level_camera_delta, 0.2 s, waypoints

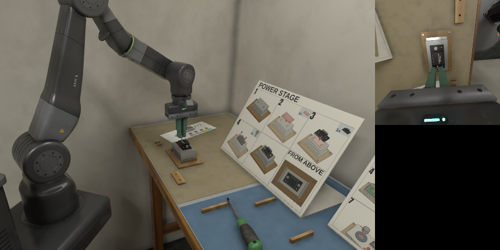R -17 433 913, 1 100 0, -92 1 -40, 8. Camera 518, 0 40 92, 100 -1 0

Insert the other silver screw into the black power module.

R500505499500500500492
